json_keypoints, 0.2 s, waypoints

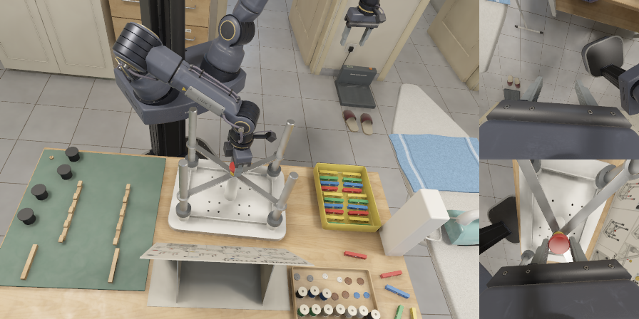R 517 -98 197, 0 1 -100, 93 -38 0, 40. L 365 506 382, 0 0 -100, -46 -89 0, 65. Base. Camera 981 -544 1061, -44 43 -79, 57 81 13
{"right": {"points": [517.5, -99.3, 316.7, 489.7, -87.1, 196.8, 545.2, -109.8, 196.6]}, "left": {"points": [365.1, 506.2, 502.1, 345.6, 468.4, 382.0, 385.1, 543.9, 382.1]}, "base": [0.0, 0.0, 0.000]}

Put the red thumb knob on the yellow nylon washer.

{"right": {"points": [516.7, -99.4, 314.6, 495.8, -90.1, 194.7, 537.2, -107.1, 194.6]}, "left": {"points": [365.0, 506.0, 502.2, 345.4, 468.3, 382.1, 384.9, 543.8, 382.2]}}
